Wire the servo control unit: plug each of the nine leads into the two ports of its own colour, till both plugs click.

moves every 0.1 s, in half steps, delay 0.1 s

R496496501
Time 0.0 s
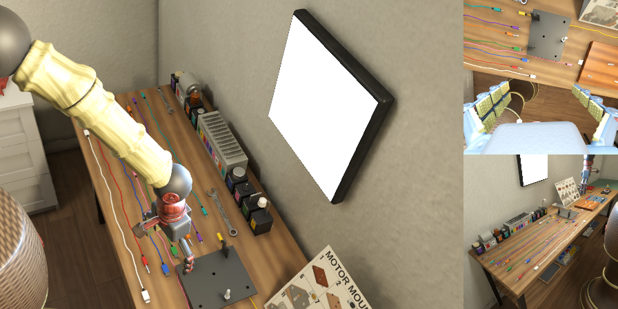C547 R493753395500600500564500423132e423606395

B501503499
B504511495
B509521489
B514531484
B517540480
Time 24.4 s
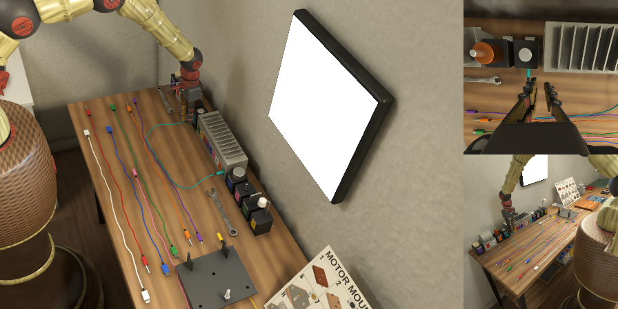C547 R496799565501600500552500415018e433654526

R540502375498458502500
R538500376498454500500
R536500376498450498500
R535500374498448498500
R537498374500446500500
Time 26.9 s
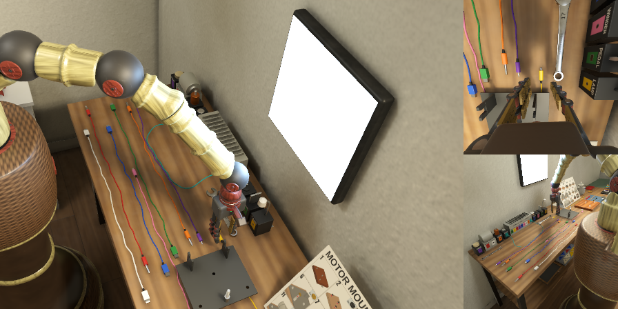C547 R532807447500600500588500547046e455665457

hold
R495494503
R495494505
hold
R496496503
hold
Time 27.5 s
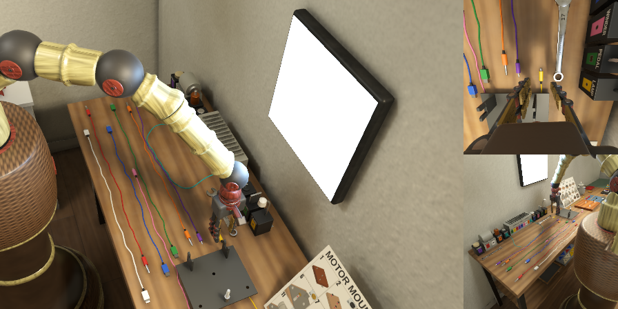C547 R532806448500600500588500547046e455665458

hold
R496520503500506500475
R497542505500508500500
R497550505500506500500
R500538502
R496524501
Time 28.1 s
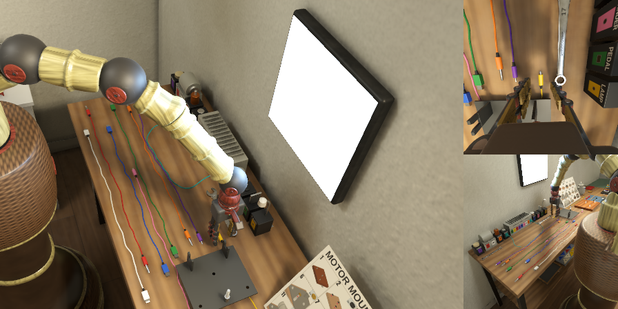C547 R532814449499600500590501543045e457671458

R494512501
R496504499
hold
hold
hold
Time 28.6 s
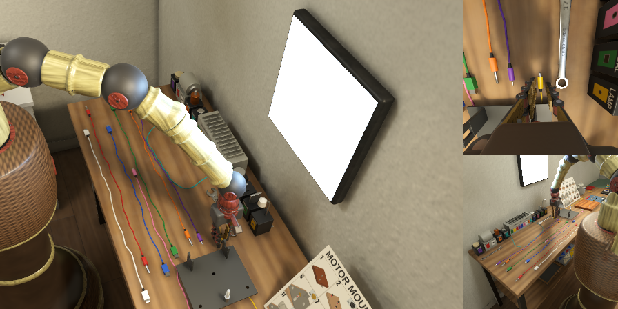C547 R532818449500600500590500543021e457675458

R496502501500500500490
R496502501500500500490
R496502501500500500490
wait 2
R496502501500500500481
hold
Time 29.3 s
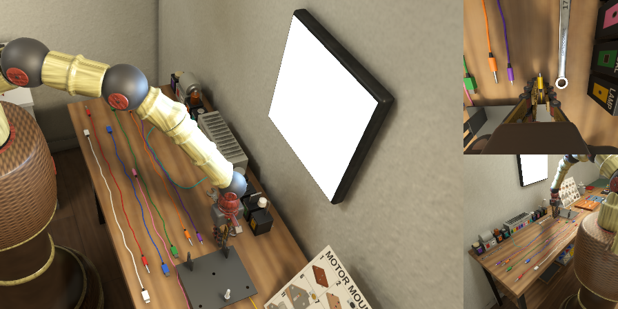C547 R532818449500600500590500543011e457675458

hold
hold
hold
hold
hold
R487490515
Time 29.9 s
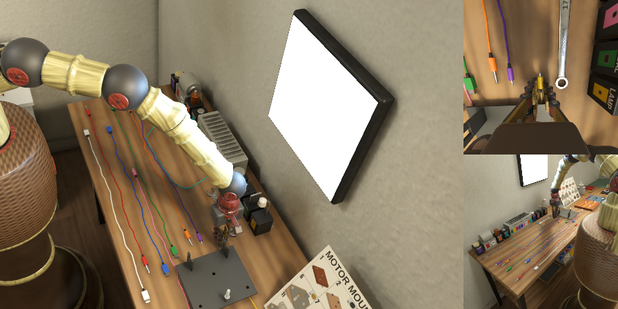C547 R532818449500600500590500543010e457675458

R477480535
R468468564
R457462587
R449460598
R446462603
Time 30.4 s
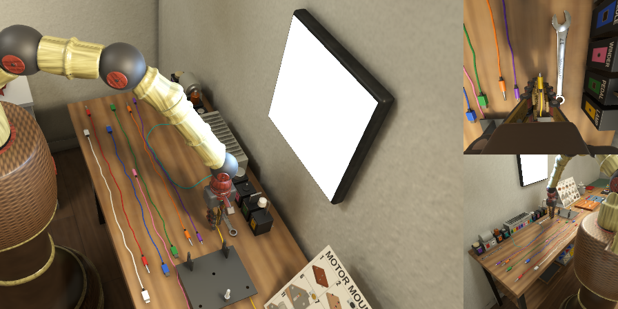C547 R524812464500600500590500543010e454665465

R446466605
R447470607
R445476607
R443482608
R443486608
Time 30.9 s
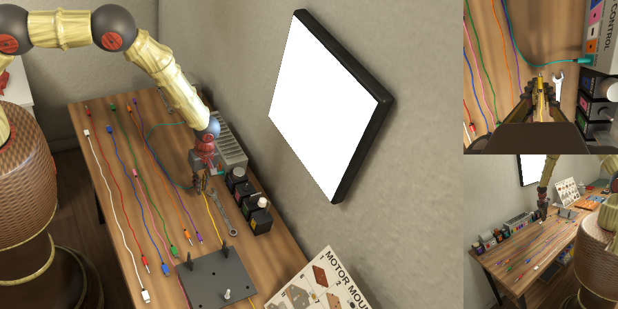C547 R510805493500600499590500543010e447652483

R441490608
R443492608
R443494608
R443496608
R442498606
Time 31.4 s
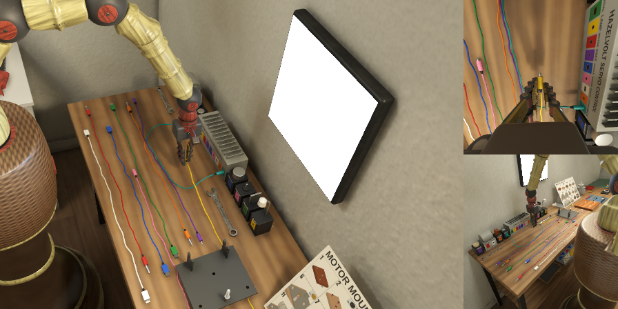C547 R494804523500600499590500543010e439647501

R446496603
R448494596
R452496585
R460498574
R469496559
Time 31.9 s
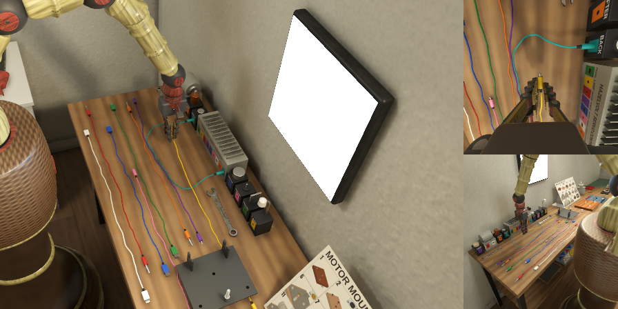C547 R481804548500600499590500543010e431647518

R475496546
R482496532
R488496521
R492496510
hold
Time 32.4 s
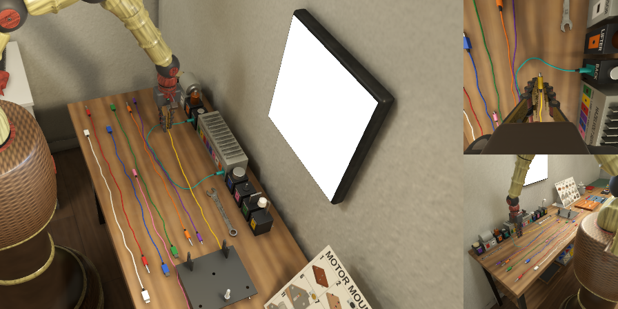C547 R475804561500600500590500543010e427647525

hold
hold
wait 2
R501496496
R501496494
hold
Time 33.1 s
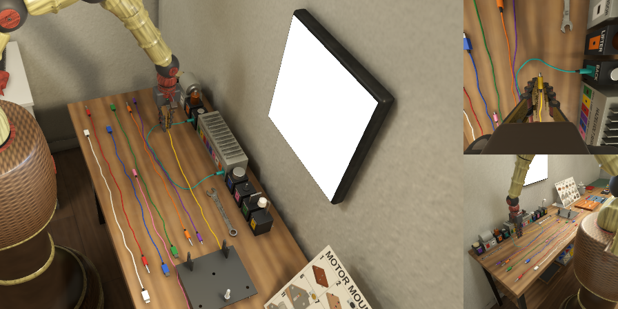C547 R475804561500600500590500543010e427647525

R499498496
hold
hold
R491496518
R484494540
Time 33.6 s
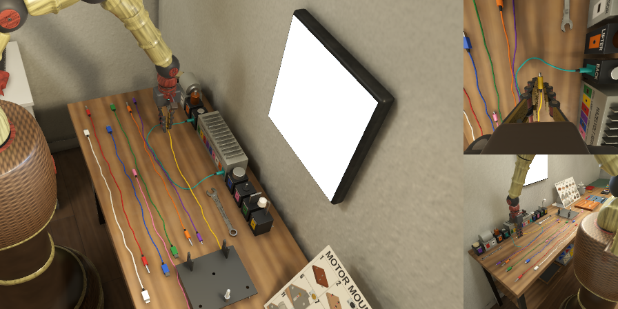C547 R475804561500600500590500543010e427648525

R473494569
R464496591
R456496601
R449494600
R437494593
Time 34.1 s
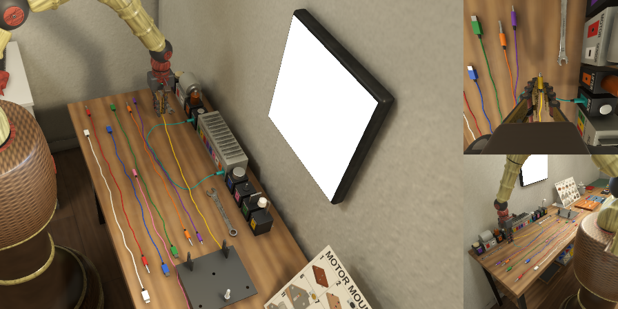C547 R466804583500600499590500543010e420651536

R425494581
R415496571
R407494566
R404496561
R409496556
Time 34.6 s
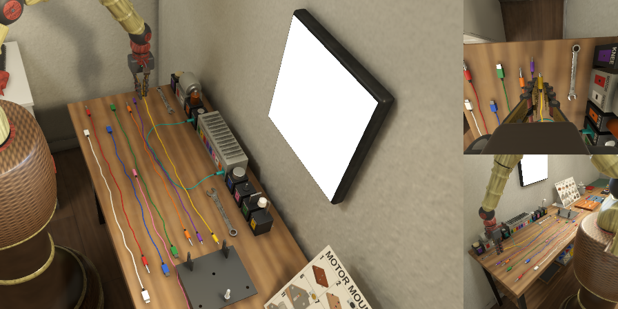C547 R444803605500600499590500543010e407652549

R427496542
R454496526
R496494503502506502500
R534492485502518502500
R567490468502534500500
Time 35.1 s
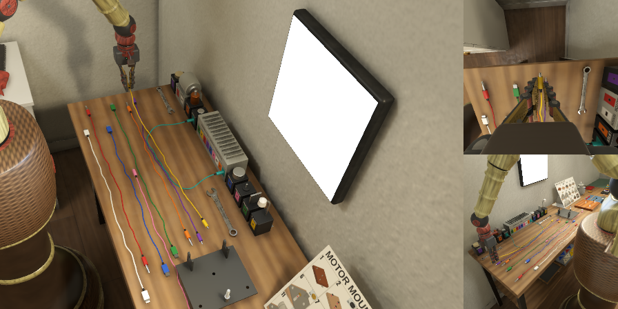C547 R432803613500600500592500540010e398652555

R586490454500548500500
R592490442500558500500
R588490433500566500500
R579492427500570498500
R572492422498570498500
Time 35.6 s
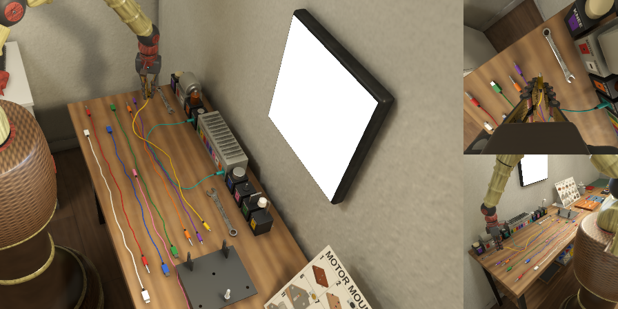C547 R456802599499600501599501488010e411652546

R567492419498570498500
R567492417500570500500
R568492414500568500500
R569490410500566498500
R569490408498562498500
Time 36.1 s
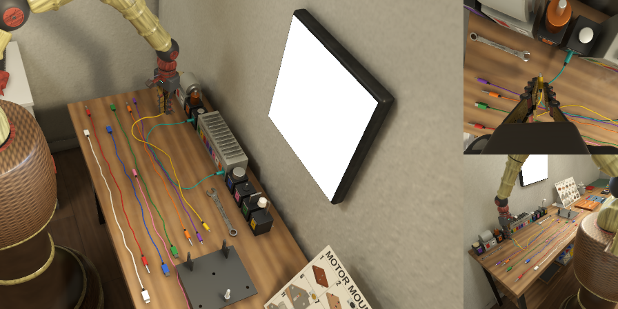C547 R475800577500600501571501430010e423650534

R567492411498552500500
R563502420500534500500
R555516431500516498500
R542532455
R528542480
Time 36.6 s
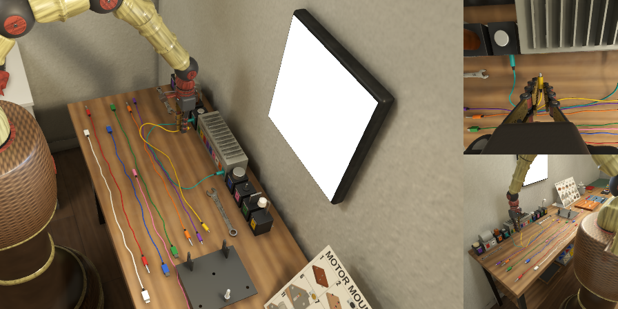C547 R492802555500600500543501410010e433651521

R520536496
R515520503
R511506502
R506498501
hold
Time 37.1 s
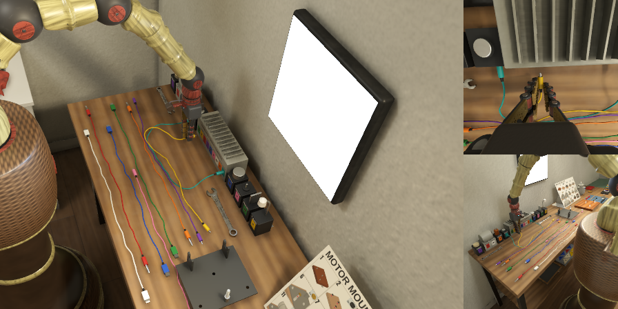C547 R497810555500600500543500410010e438659521

hold
hold
hold
hold
R506496501
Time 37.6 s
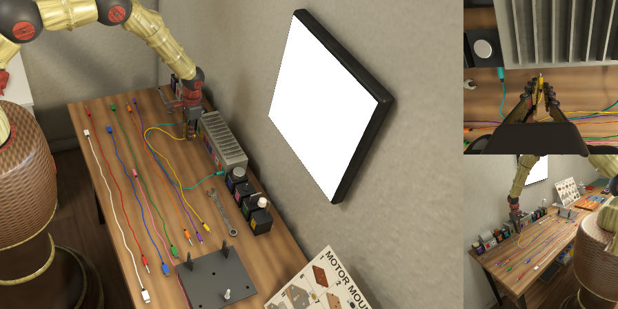C547 R497810555500600500543500410010e438660521

R515496505
R517496505500498500500
R515496505
R515496505
R516494507
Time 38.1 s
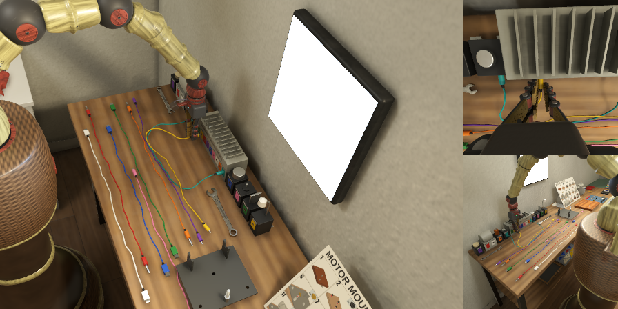C547 R501810557500600500544500410010e439662521

R516492507502500498500
R520490508
R525488511
R527488513503500495500
R525488511
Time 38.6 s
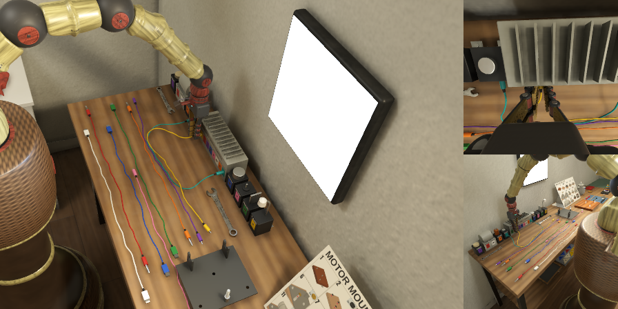C547 R504810558499600499544500410010e440665522

hold
hold
R509492502503500495510
R500496498504500497505
R498496498
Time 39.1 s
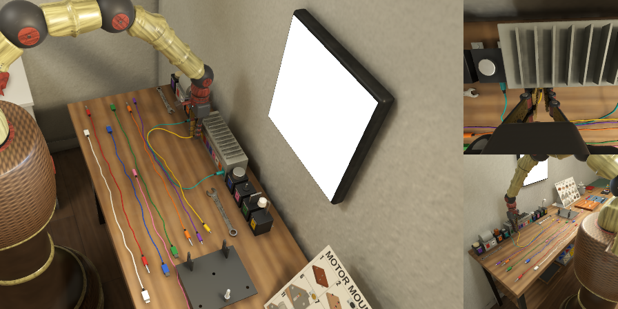C547 R504810558499600499544500410010e441666522

hold
R495494495500500498500
hold
hold
hold
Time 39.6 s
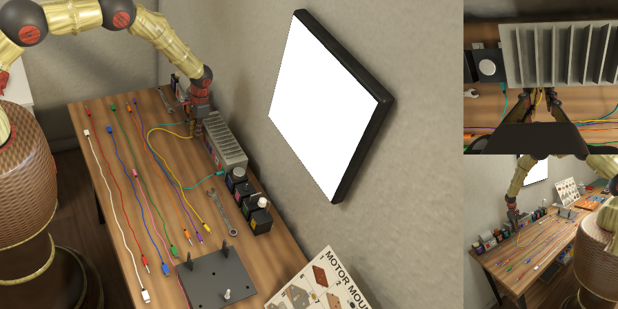C547 R504810558500600500544500410015e440664522

hold
hold
hold
R495478495
R491458488500502500531
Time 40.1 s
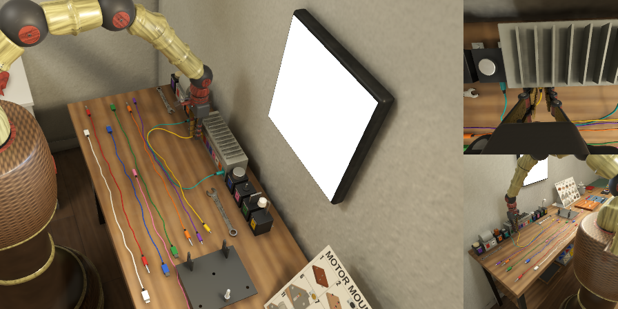C547 R504810558500600500544500410015e440664522

R495446458500510500500
R498450423500518500500
R511468396500532500500
R518488382500544502500
R520502377500550502500
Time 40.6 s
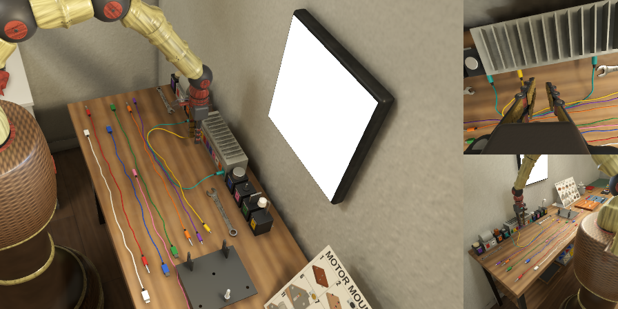C547 R504799544501600500531500405024e439652512

R522502377500554500500
R522500377500558500500
R520500377498560500500
R520500377498560500500
R518502378498560500500
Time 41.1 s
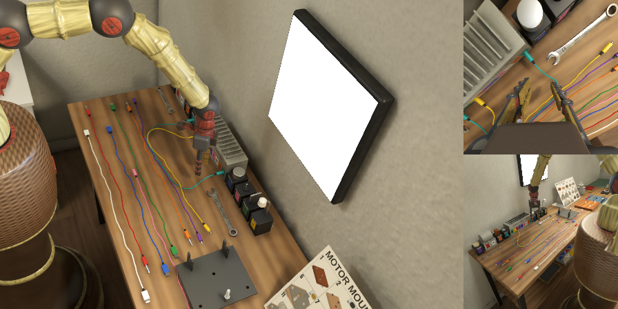C547 R510800507500600501473501404046e444650493

R520502377498558498500
R520502379498556498500
R519502386498548500500
R517506396500540500500
R513512414498530498500
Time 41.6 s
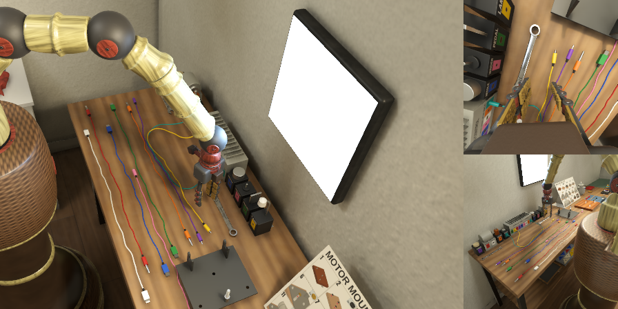C547 R516802474500600501429500430046e448652474

R509516433498522498500
R505514456
R501512473
R501504487
R500500498
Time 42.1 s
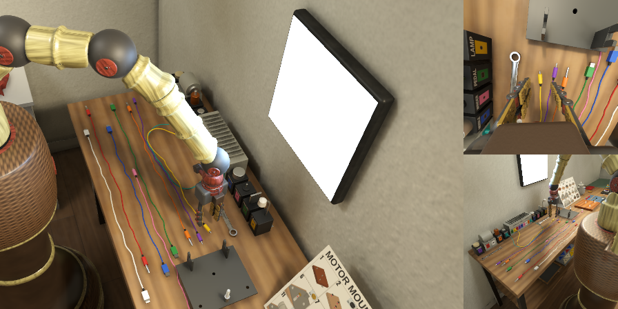C547 R519807459500600501420500440046e450656464

hold
hold
hold
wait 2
R497496505
R495496505
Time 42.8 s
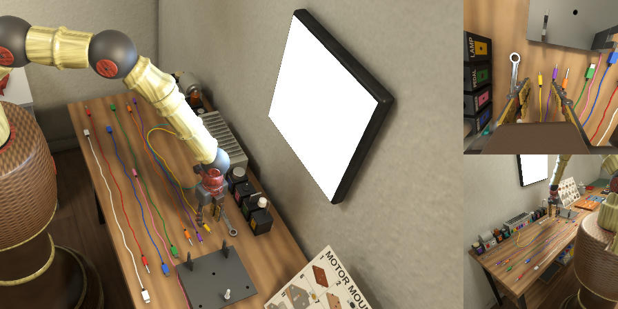C547 R519807459500600500420500439046e450657464

hold
hold
hold
R495518505500500500475
R492540510
R491548508
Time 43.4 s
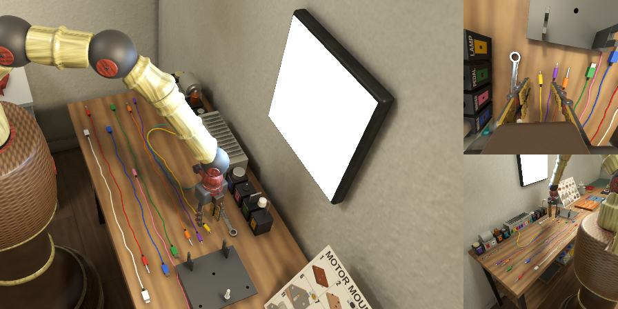C547 R518807460500600500420500439046e451658464

R497538505
R496524501
R496512501
hold
R496502501
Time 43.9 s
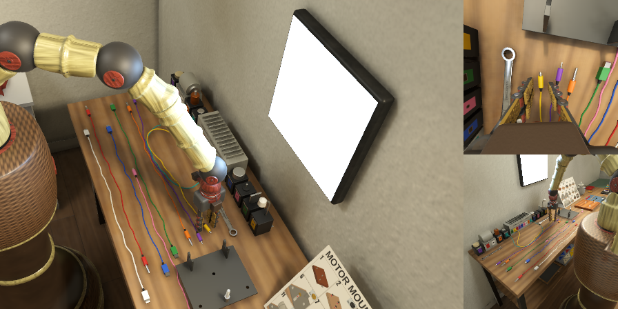C547 R518818461500600500420500439029e453665465

R498502500500500500478
Re515502503
hold
hold
hold
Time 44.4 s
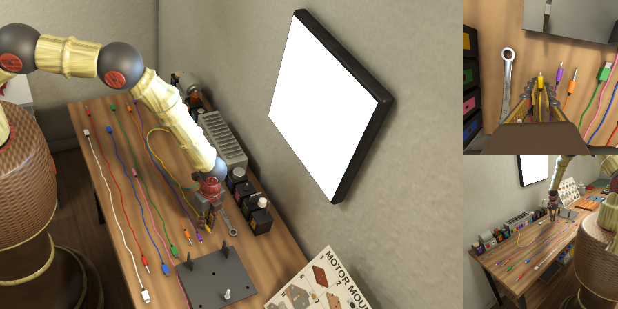C547 R518818461500600500421500439011e454665465

hold
hold
hold
R496478501
R498456500500494500500
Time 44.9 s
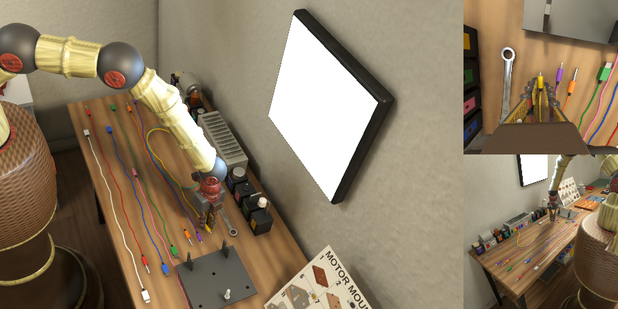C547 R518818461500600500420500439010e454665465

R505436497500470498500
R511434494500446500500
R523442491500432502500
R534456489500428502500
R540472486500428500500
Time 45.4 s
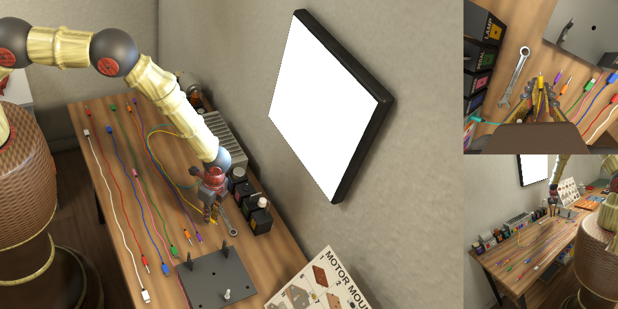C547 R521805460500600500446500416010e451656464

R544480485500428498500
R546484484498426498500
R548488484498428498500
R546502484500434498500
R544514487500444498500
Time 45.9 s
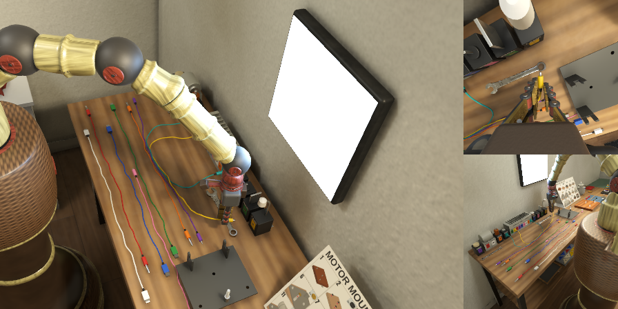C547 R534800456500600500513500401010e454661462

R537530492500462498500
R526538499500478498500
R517534505
R514518507500498498500
R509504506
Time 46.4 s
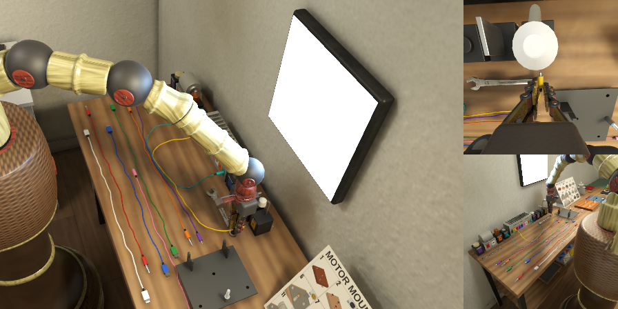C547 R543808454500600500543500410010e459675461

R505498505
hold
R498496500
hold
hold
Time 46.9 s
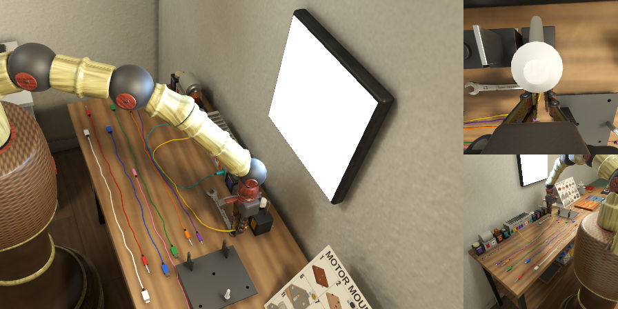C547 R545810455500600500543500410010e460678462

R505494503500498500500
R511494506500494500500
R512496508
R510498508
R514492509
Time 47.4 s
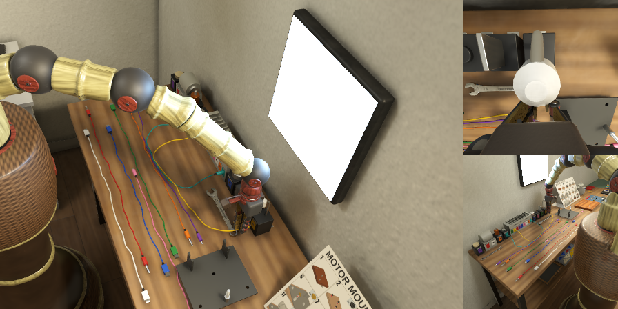C547 R548810456500600500546500411010e461680462

R515492511
R515492511502500498500
R519488510501500496500
R523488512
R525486513501500494500
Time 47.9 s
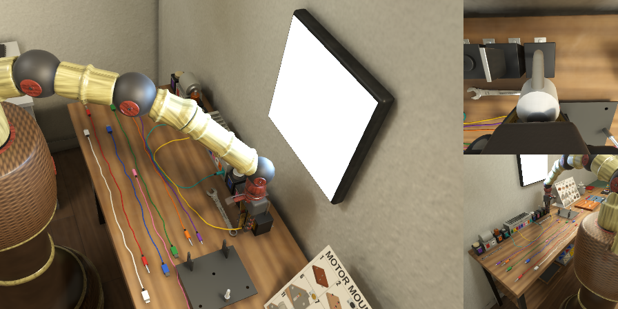C547 R550810457499600500545501411010e462685463

R520486510
hold
hold
R507490505501500496510
R498494500501500496505
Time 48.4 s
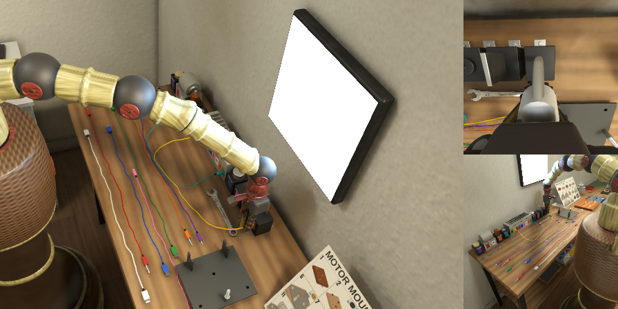C547 R552810457499600500545501411010e462687464

R496494499
hold
hold
hold
hold
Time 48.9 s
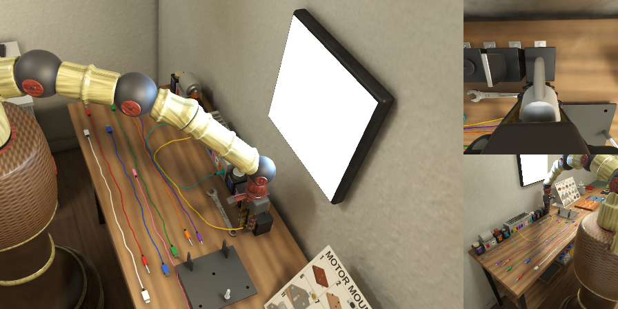C547 R552810458500600500545500411016e462684464

R496494501
hold
hold
R492478500
R483458497500502500531
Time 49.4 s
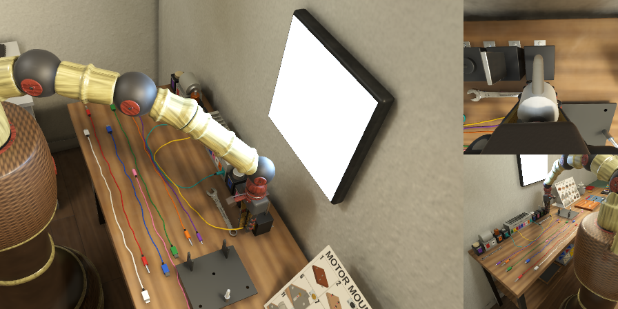C547 R552810457500600500545500411015e462684463

R462448494500516500500
R439454492500534500500
R429468492500552500500
R431484494500564502500
R436498495500568502500
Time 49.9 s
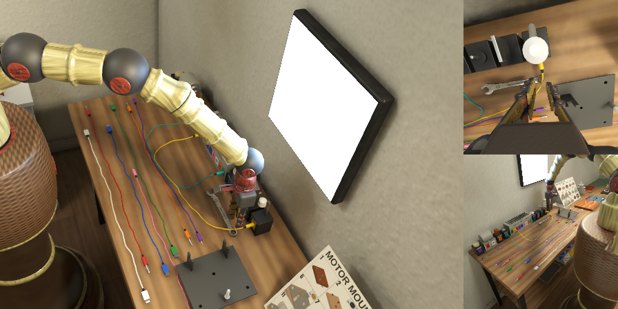C547 R540800456501600500523500403029e456665462

R442502494500568502500
R443502493500568502500
R442500496500568502500
R440502496500568502500
R440502496500568500500
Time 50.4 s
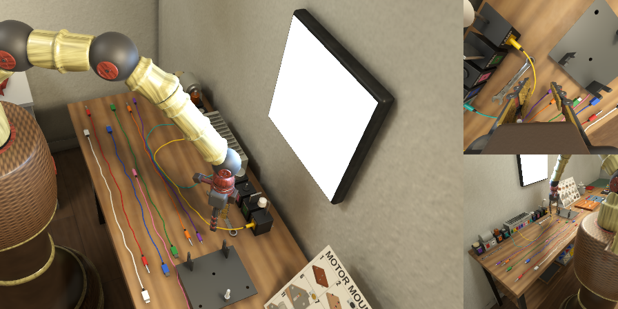C547 R524801454500600500459500409046e451655461

R440506496500566500500
R440508496500560500500
R444512497500550502500
R450512496500538502500
R460514496500520500500
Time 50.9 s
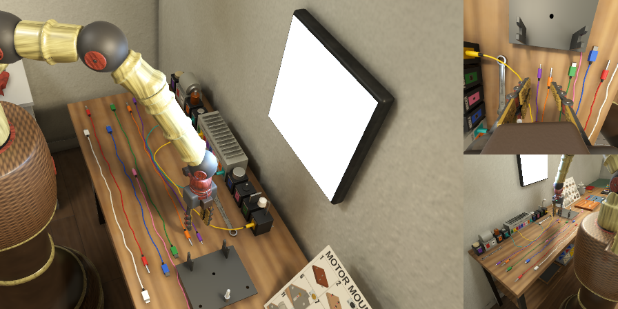C547 R509803453500600500416501446046e446649460

R471512498500506500500
R484506501
hold
hold
R498496500
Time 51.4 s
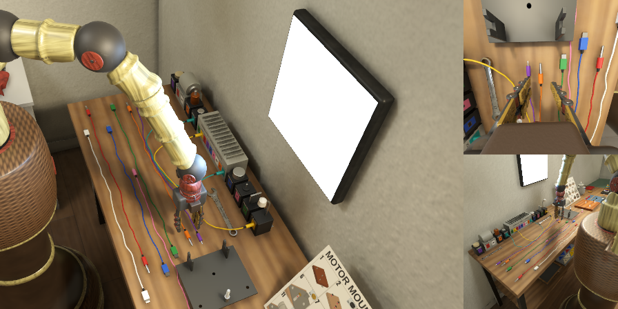C547 R503807452500600500411500455046e445649459

hold
hold
R496504501500500500477
R496512503
R497516505500502500500
R497516505
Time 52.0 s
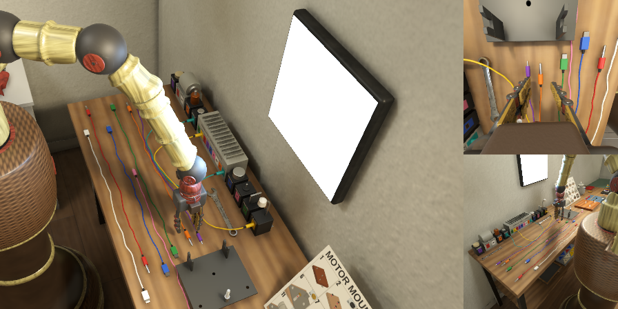C547 R503809453500600500411500455045e446651459

R496514503500502500500
R498510502
R498510502500502498500
R496512503
R496516501
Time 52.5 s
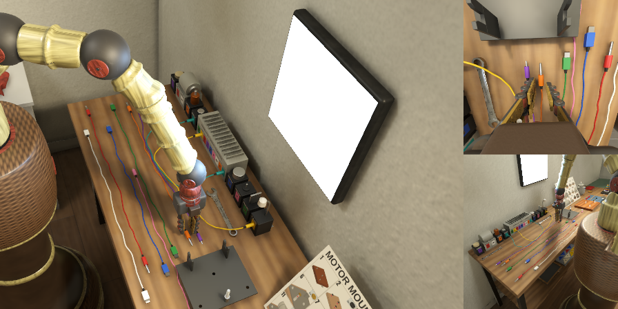C547 R503814453500600500410500456023e447654459

R498520500
R498518500
R498512500
R498504500
hold
